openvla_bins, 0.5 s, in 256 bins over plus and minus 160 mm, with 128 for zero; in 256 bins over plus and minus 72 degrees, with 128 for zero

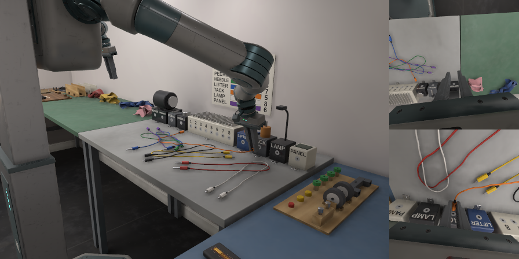R 252 79 1208, 24 85 47, -66 -21 72, 13. L -452 -295 1580, 15 89 43, -73 -19 66, 22. Base. Camera 460, 0 -96 -28

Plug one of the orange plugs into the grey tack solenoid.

134 126 134 127 128 129 1 128 128 128 128 128 128 44 128 128 128
